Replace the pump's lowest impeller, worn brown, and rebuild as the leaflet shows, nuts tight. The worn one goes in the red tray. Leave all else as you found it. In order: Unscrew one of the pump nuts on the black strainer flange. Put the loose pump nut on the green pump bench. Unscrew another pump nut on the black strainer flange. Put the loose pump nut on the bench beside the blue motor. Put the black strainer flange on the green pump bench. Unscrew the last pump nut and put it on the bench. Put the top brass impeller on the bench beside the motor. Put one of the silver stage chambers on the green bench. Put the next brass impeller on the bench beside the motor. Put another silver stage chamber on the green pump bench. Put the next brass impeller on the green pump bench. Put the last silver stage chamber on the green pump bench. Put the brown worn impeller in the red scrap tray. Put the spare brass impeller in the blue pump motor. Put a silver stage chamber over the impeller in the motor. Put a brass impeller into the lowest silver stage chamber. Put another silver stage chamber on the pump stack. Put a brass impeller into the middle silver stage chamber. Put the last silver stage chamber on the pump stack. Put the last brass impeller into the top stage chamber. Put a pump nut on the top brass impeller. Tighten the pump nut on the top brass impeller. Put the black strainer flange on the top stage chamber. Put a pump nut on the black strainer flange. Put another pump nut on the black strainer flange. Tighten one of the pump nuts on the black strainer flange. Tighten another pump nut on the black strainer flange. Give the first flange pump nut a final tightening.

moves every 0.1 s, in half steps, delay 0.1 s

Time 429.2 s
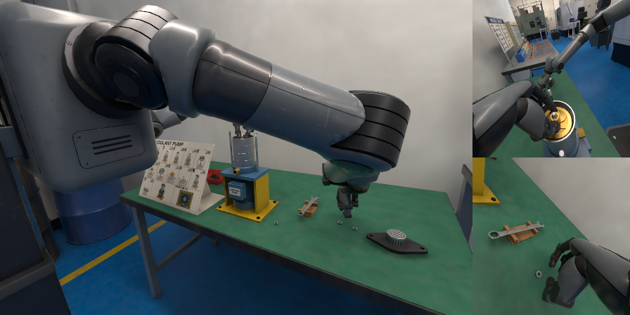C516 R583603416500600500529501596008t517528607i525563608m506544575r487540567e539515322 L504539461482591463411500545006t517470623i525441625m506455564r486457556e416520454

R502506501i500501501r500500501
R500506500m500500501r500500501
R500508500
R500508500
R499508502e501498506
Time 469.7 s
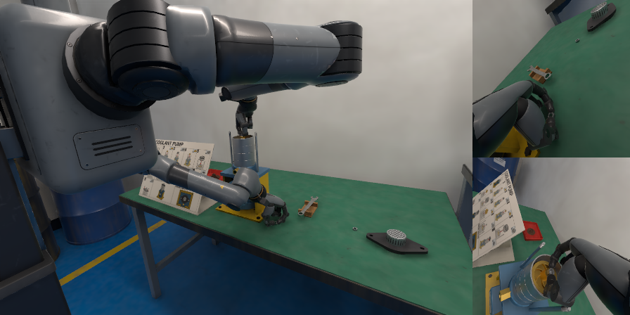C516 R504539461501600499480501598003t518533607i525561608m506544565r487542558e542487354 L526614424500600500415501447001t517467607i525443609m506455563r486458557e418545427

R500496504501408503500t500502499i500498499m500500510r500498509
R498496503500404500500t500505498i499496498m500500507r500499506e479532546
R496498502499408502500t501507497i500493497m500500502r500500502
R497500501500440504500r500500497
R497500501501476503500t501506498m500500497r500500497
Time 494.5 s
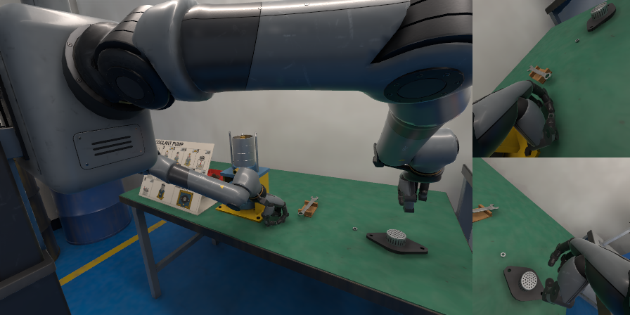C516 R608582384501600500556499583018t517524613i526572619m506544585r487540567e542492305 L526614424500600500415500447002t517468607i525444609m506455563r486458557e418545427

Ri502518499m500548522
Ri501509497m500531503
Rt501496499i500504499m500515499
hold
Rt500499500i500499501m500500501
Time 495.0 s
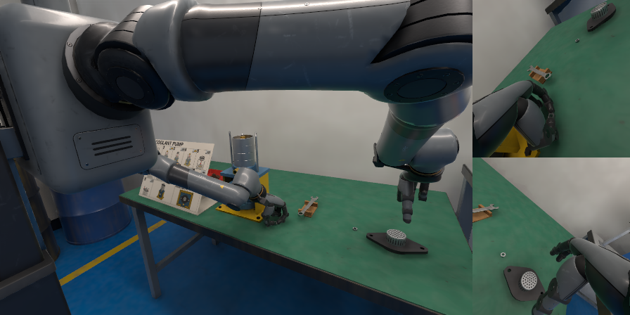C516 R608582384501600500556499583096t517488622i529605623m506603624r487540567e542492305 L526614424500600500415500447002t517468607i525444609m506455563r486458557e418545427

R500504500t500505502i499488502m500490500
R500510500t500511502i499487502m500488500
R500514500t500512501i499489500m500489499
R502514501t500511500i499491499m500489500
R502512501t500510499i500497499m500495500
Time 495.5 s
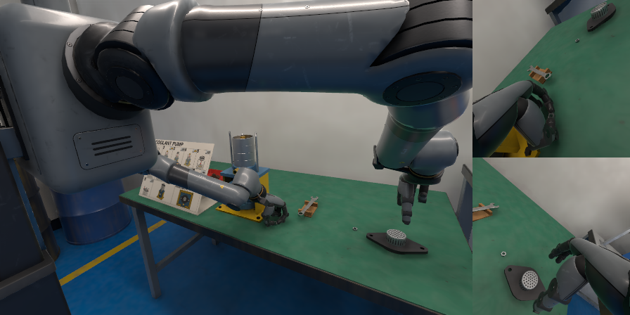C516 R608584384501600500556499583080t517497624i528593625m506595624r487540567e542493306 L526614424500600500415500447002t517468607i525444609m506455563r486458557e418545427

R500512500t500505500i500495500m500495500
R500514500i500498500m500499500
R500514500t500506501i500494501m500496500r500500499
R502512501t499501500i500499500m500499500r500500501
R502512501t500505500i500498500m500498500r500500499
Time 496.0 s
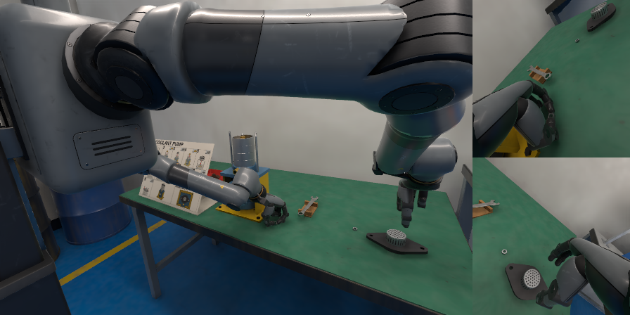C516 R608587384501600500556499583064t517506624i527586625m506587624r487540566e542495307 L526614424500600500415500447002t517468607i525444609m506455563r486458557e418545427

R500514500t500499500i500501500m500501500r500500501
R500514500m500501500
R500514500m500501500
R500512500m500499500
R500512500m500499500
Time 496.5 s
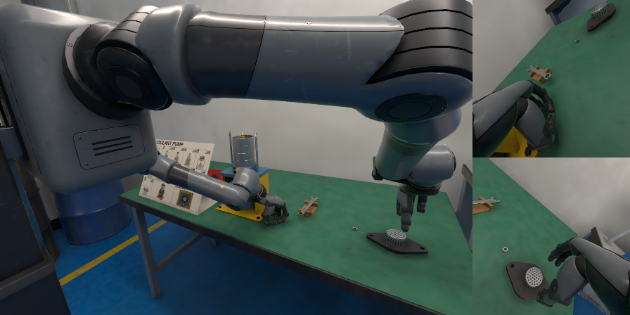C516 R608591384501600500556499583062t517508624i527586625m506587624r487540567e542497308 L526614424500600500415500447002t517468607i525444609m506455563r486458557e418545427

R502514501
R501510503
R499504502
R500500500
hold
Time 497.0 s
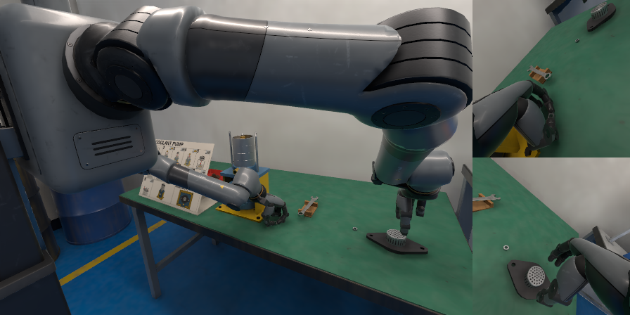C516 R608594384501600500556499583062t517508624i527586625m506586624r487540567e542499309 L526614424500600500415500447002t517468607i525444609m506455563r486458557e418545427

hold
R501504503
R495522511
R489540519499502502500
R491546515
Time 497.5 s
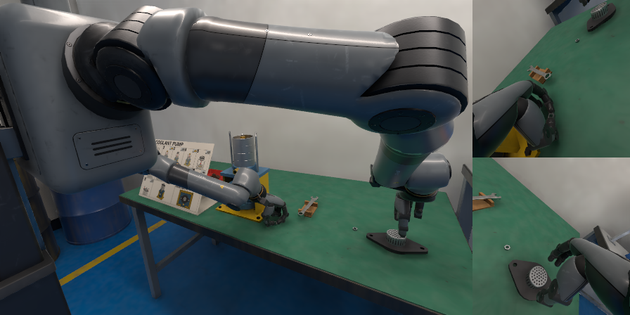C516 R607597385500600500556500583062t517508624i527586625m506586624r487540567e542500310 L526614424500600500415500447002t517468607i525444609m506455563r486458557e418545427

R496544510
R499538502
R500528500
R500514500
R500506500
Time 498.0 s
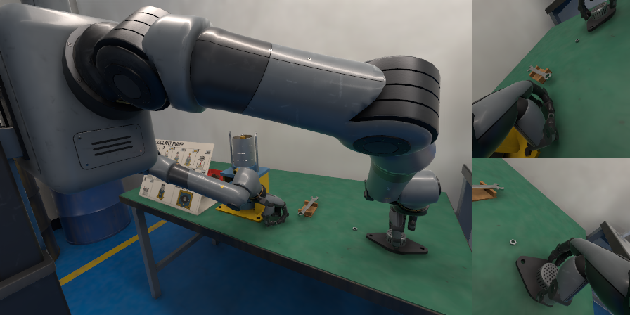C516 R606606387500600500557500582062t517508624i527586625m506586624r487540567e541508314 L526614424500600500415500447002t517468607i525444609m506455563r486458557e418545427

hold
Rt500501500i500498500m500497500
Rt500507500i499493500m500492500
Rt500510500i499489500m500488500
Rt500510500i499489500m500488500 Lt503493498i500507495
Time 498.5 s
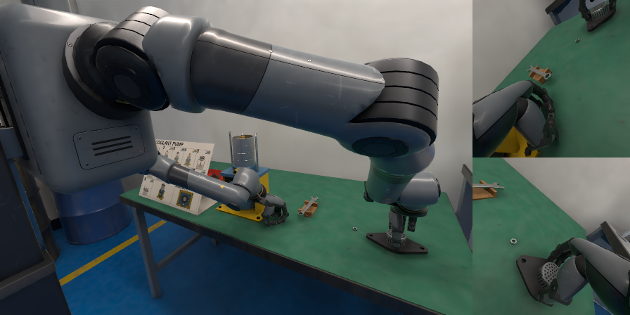C516 R606607387500600500557500582054t517511624i527582625m506581625r487540567e541508315 L526614424500600500415500447002t517468607i525444609m506455563r486458557e418545427

Rt500510500i499488500m500488500
Rt500498500i499494500m500498500
Rt500501499i500498499r500500499
Rt500508498i500498498m500498498r500500497
Rt501515497i500496498m500496498
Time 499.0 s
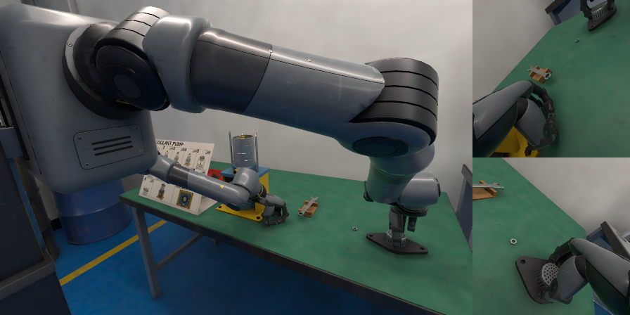C516 R606607387500600500557500582042t517514624i526573625m506573625r487540567e541508315 L526614424500600500415500447002t518468607i525444608m506455563r486458557e418545427

Rt501510499i500497500m500497499r500500497
Rt501509499i500495500m500496499r500500497
Rt501510499i500494499m500495499r500500497
Rr500500497
Rt501513499i499492499m500493499r500500497
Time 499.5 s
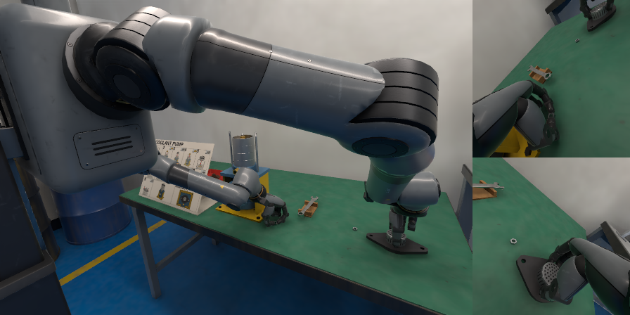C516 R606607387500600500557500582040t517517623i526573625m506573624r487540562e541508315 L526614424500600500415500447002t518468607i525444608m506455563r486458557e418545427

Rt501513498
Rm500493498r500501497
Rt501514498
hold
Rr500501499
hold
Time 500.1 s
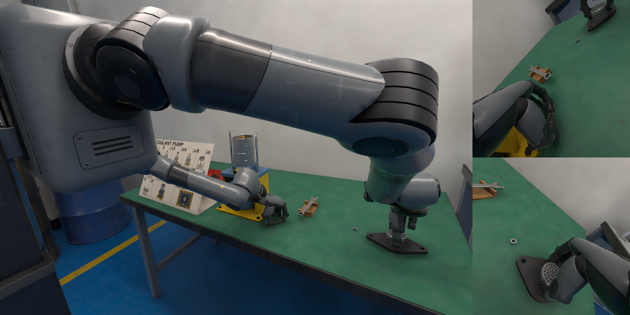C516 R606607387500600500557500582039t517517624i526573625m506572624r487542557e541508315 L526614424500600500415500447002t518468607i525444608m506455563r486458557e418545427

hold
R500480500
R500458500
R499434502
R495416504e505444473
R494402506
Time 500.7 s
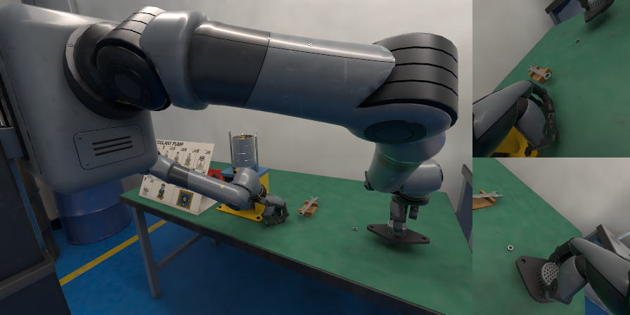C516 R606596387500600500557500582039t517517624i526573625m506572624r487542557e542503311 L526614424500600500415500447002t518468607i525444608m506455563r486458557e418545427

R489398507
R483398513
R479398515
R474400519
R468402525
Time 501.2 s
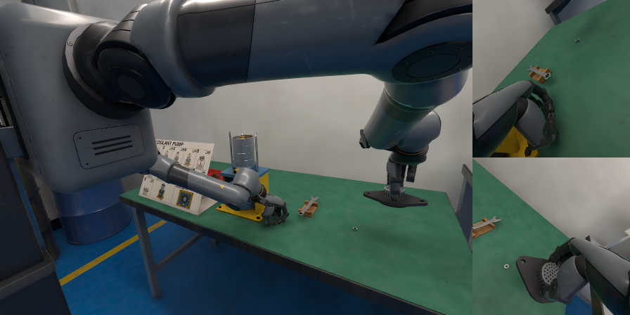C516 R602569390500600500557500582039t517517624i526573625m506572624r487542557e541487303 L526614424500600500415500447002t518468607i525444608m506455563r486458557e418544427

R462406531
R457410535
R450418540
R445424544
R440430548 Lt501494499
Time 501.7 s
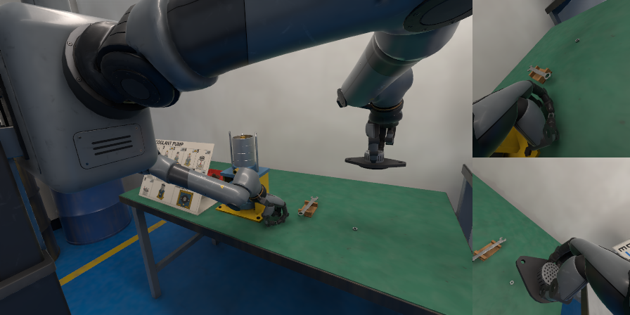C516 R590545399500600500557500582039t517517624i526573625m506572624r487542557e539477299 L526614424500600500415500447002t518468607i525444608m506455563r486458557e418544427

R435436552
R431446556e507494519
R427454558e510498525
R424460559e513506532
R423466561e515510540
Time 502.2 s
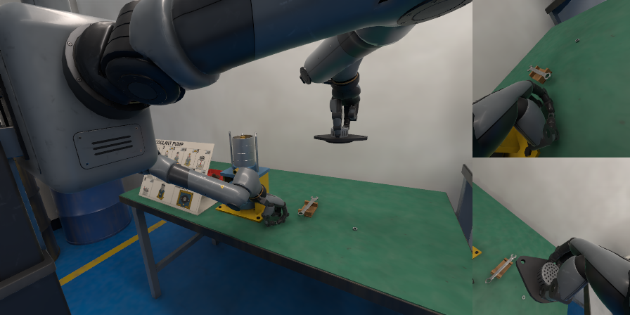C516 R572530413500600500557500582039t517517624i526573625m506572624r487542557e540475303 L526614424500600500415500447002t518468607i525444608m506455563r486458557e419544427

R422472562
R422478562
R419484563500498500500
R419488563
R419490563
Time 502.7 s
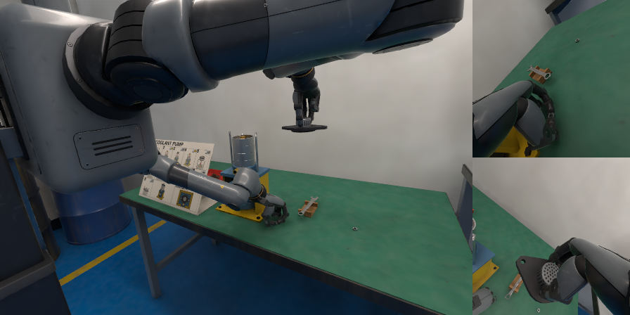C516 R550524430500600500557500582039t517517624i526573625m506572624r487542557e544480317 L526614424500600500415500447002t518468607i525444608m506455563r486458557e418545427

R418492565e506510579
R418492565
R418492565
R419492563501500498500
R419492563
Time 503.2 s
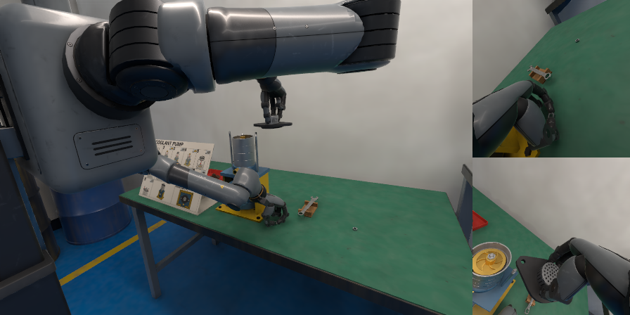C516 R527522447500600500557500582039t517517624i526573625m506572624r487542557e545484339 L526614424500600500415500447002t518468607i525444608m506455563r486458557e418545427

R423494561
R429498555e476500577
R447504540e480498556
R465510526
R485508512
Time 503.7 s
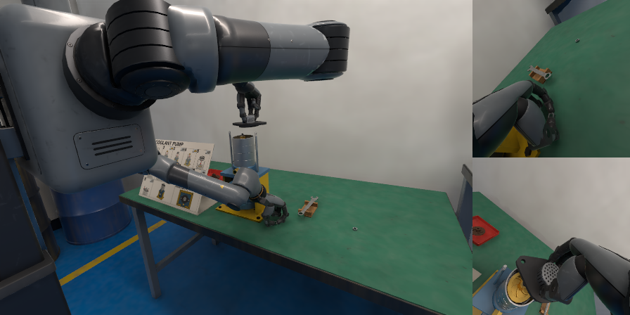C516 R509522461500600500557500582039t517517624i526573625m506572624r487542557e539485360 L526614424500600500415500447002t518468607i525444608m506455563r486458557e418545427

Rt502514498r500501499
hold
hold
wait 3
R498500499
R494504499
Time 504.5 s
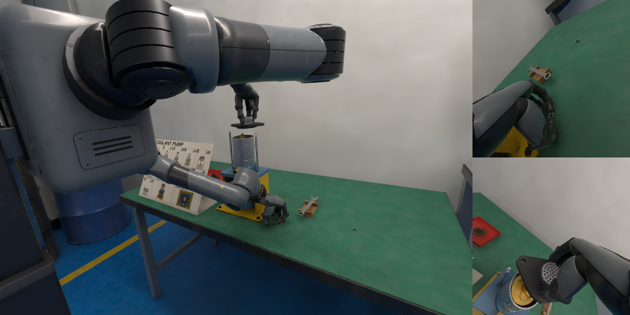C516 R508523462500600500557500582039t517517624i526573625m506572624r486543556e538486362 L526614424500600500415500447002t518468607i525444608m506455563r486458557e418545427

R492506498
R492504498
R492504498498502499500
R492506498
R493506500
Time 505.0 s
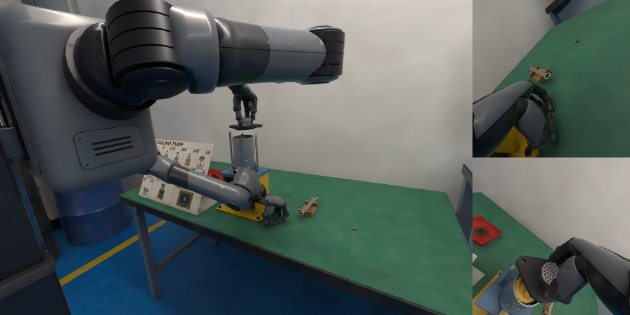C516 R506524462500600500557500582039t517517624i526573625m506572624r486543556e538486362 L526614424500600500415500447002t518468607i525444608m506455563r486458557e418545427

R493506500
R492504498
R492504498
R494506499
R496508500
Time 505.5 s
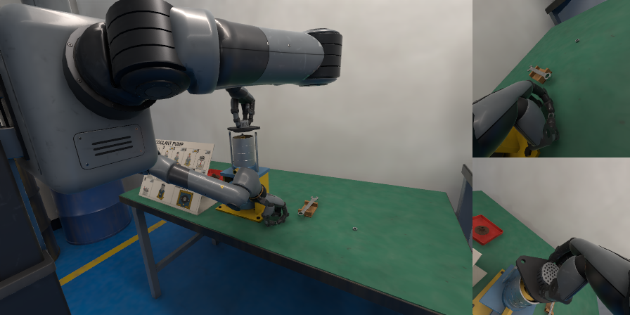C516 R504526461500600500557500582039t517517624i526573625m506572624r486543556e537487363 L526614424500600500415500447002t518468607i525444608m506455563r486458557e418545427

R496508500
R498508499
R500508500
R500510500
R500510500500502500500
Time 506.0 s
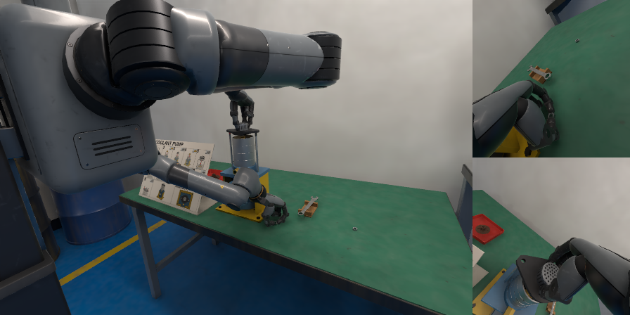C516 R503528461500600500557500582039t517517624i526573625m506572624r486543556e537488363 L526614424500600500415500447002t518468607i525444608m506455563r486458557e418545427

R500510500
R502508501
hold
hold
R500498500 Lt500493498
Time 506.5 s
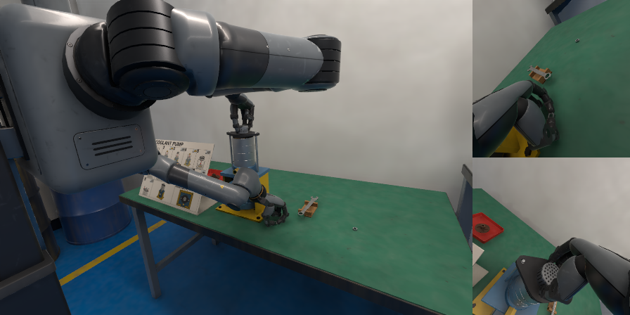C516 R503531461500600500558500582039t517517624i526573625m506572624r486543556e537490363 L526614424500600500415500447002t518468607i525444608m506455563r486458557e418545427

hold
R501500503
R501504506
R501506506
R498504503
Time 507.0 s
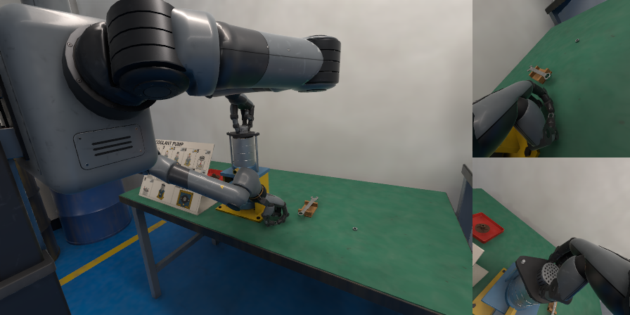C516 R503531461500600500558500582039t517516624i526572625m506571624r486543556e537490364 L526614424500600500415500447001t517468607i525444608m506455563r486458557e419545427

R497502501
R497504498
R498504496
R500504496
R503504495
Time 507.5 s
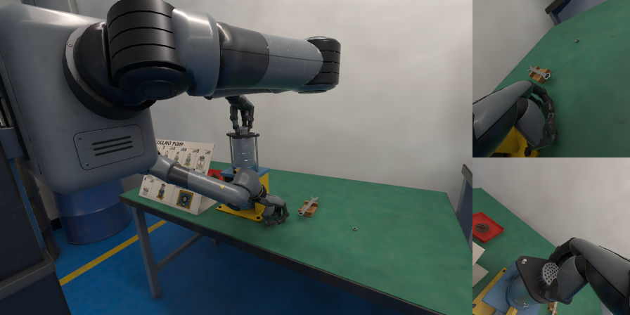C516 R503532461500600500558500581039t517517624i526572625m506572624r486543556e537490364 L526614424500600500415500447001t517468607i525444608m506455563r486458557e418545427

R507506497
R506506501
R507502504
R503500507
R500500507
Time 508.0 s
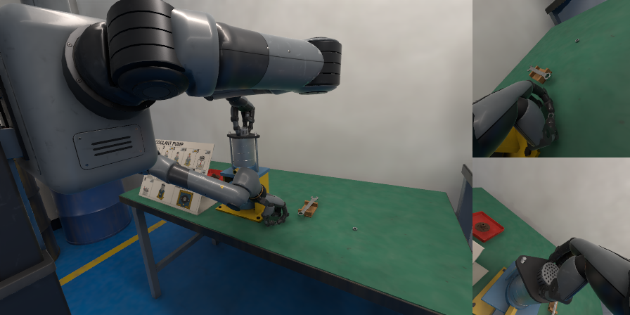C516 R503533461500600500558500582039t517516624i526572625m506571624r486543556e537491363 L526614424500600500415500447001t517467607i525444608m506455563r486458557e418545427

R499500506
R498500503
hold
R500500500
hold
hold
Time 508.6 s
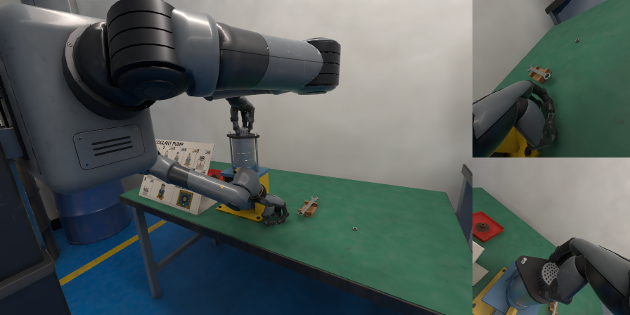C516 R503533461500600500558500581039t517516624i526572625m506571624r486543556e537491363 L526614424500600500415500447001t517467607i525444608m506455563r486458557e418545427

R502502501t501511499i500495499m500496499
Rt500504500i500498500m500499500
Rt500499500i500501500m500501500
Rt500499500i500501500m500501500
Rt500498500i500502500m500502500
Rt500498500i500503500m500503500
R500500500t500495500i501507500m500507500r500499502
Rt500491500i501512500m500512500r500499505
Rt500494500r500499506
Rt500498500r500499505
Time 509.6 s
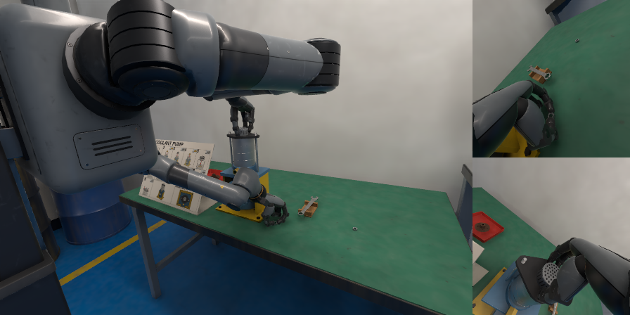C516 R503533461500600500558500581054t517509624i527580625m506580625r487542558e537491363 L526614424500600500415500447001t517467607i525444608m506455563r486458557e418545427

Rr500499505
Rm500501500r500499504
Rr500499503 Lt502493498
hold
Rr500500501
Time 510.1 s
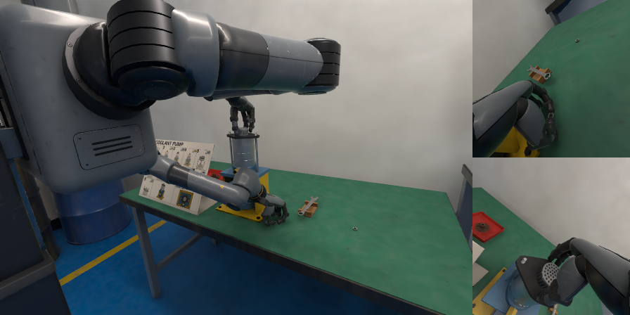C516 R503533461500600500558500581062t517507624i527586625m506586624r487540566e537491363 L526614424500600500415500447001t517467607i525444608m506455563r486458557e418545427

hold
R502496501
R502474501e502482497
R508454495500498500500e505472491 Le500498500
R536462475500496500500e520476460
